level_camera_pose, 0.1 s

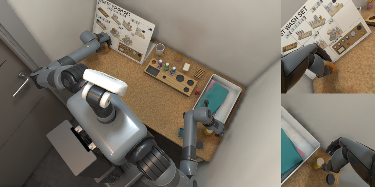R 411 1302 291, -1 100 0, 93 0 -37, 42, tips 17 18 124, 26 76 125, 6 76 124, -15 76 121. L -224 1310 840, 0 100 -1, -59 -1 -81, 19, tips 16 -28 123, 25 -62 125, 6 -66 125, -13 -57 121. Base. Camera 1408, 0 93 36, 100 0 0
R603825323499600500593500463042t500500500i500500500m500500500r500500500 L444828460500600499441499419019t500500500i500500500m500500500r500500500 B500500500

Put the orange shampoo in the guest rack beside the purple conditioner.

L452827455500600499442499419004t502483495i499511496m500505498r500499500
